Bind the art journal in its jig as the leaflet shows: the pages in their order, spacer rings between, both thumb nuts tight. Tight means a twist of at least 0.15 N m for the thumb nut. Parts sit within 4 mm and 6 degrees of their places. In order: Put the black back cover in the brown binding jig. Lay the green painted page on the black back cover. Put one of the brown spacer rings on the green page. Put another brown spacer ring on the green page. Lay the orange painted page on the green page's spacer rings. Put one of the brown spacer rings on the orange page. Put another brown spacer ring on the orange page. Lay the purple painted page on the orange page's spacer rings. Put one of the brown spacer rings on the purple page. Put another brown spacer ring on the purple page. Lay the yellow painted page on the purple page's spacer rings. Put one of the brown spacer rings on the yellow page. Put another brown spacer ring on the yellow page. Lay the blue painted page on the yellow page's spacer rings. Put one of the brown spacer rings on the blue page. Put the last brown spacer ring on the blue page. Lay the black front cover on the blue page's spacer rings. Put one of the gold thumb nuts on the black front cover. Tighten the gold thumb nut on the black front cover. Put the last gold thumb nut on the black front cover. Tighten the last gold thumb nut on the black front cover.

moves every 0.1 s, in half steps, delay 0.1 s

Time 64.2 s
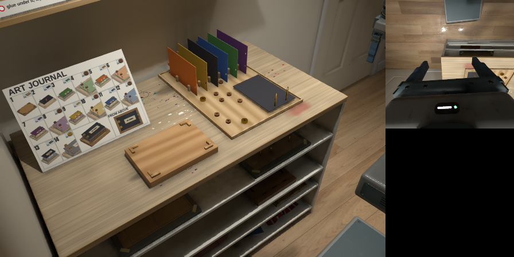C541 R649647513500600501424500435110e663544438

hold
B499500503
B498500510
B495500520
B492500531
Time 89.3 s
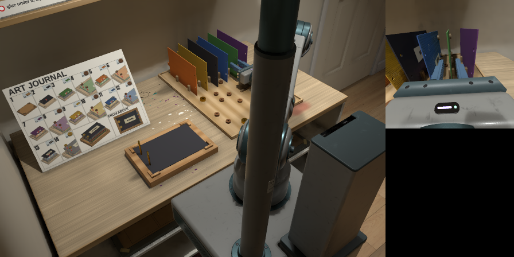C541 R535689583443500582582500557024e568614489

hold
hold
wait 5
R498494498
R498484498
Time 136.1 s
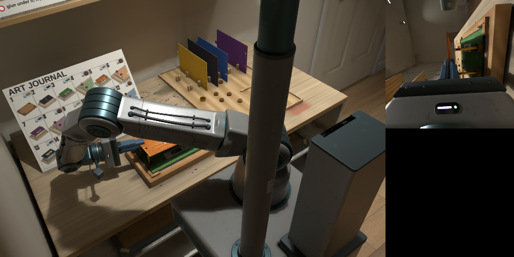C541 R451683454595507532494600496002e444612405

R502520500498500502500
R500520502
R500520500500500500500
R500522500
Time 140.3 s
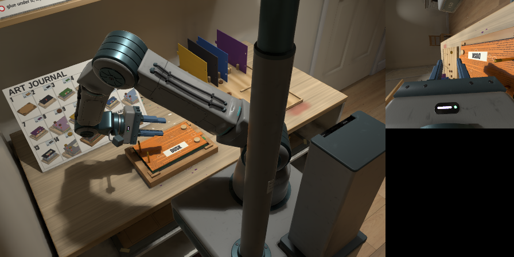C541 R470672460590537524470591473035e460581412

R586526553475502524500
R584528555475502524500
R582530555477502524500
R577530561477502524500
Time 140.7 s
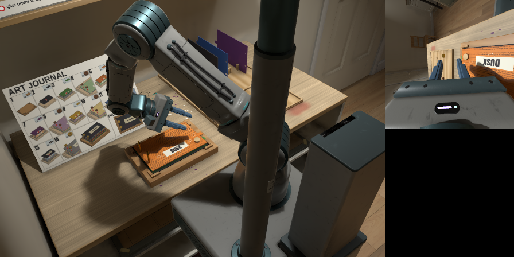C541 R489677471582556514454578458035e471572424

R574528564477502526500
R573528568477502526500
R569528571477502524500
R564526574477502524500
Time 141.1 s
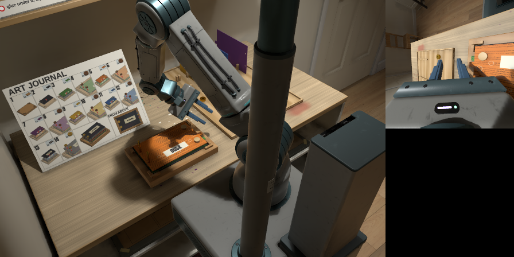C541 R505683485571571502441561447035e482569439

R562526576477502524500
R561526579479502523500
R557528580479502523500
R553526582478502521500
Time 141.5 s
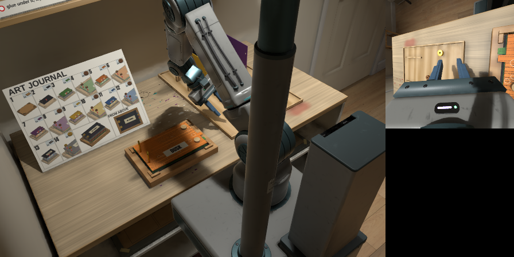C541 R518689501558581488431540439035e494571456

R551526583478502521500
R547524584480502521500
R546524586482502520500
R541522581484502520500
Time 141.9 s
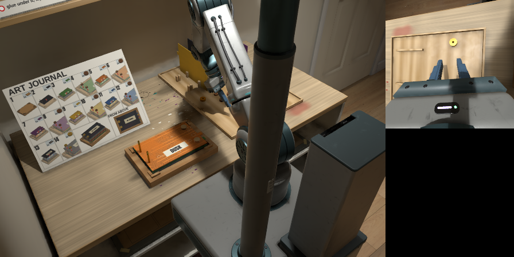C541 R529694519544585473426518436035e508581474

R534520570485502518500
R523514550489502513500
R513508530493500508500
R505504515
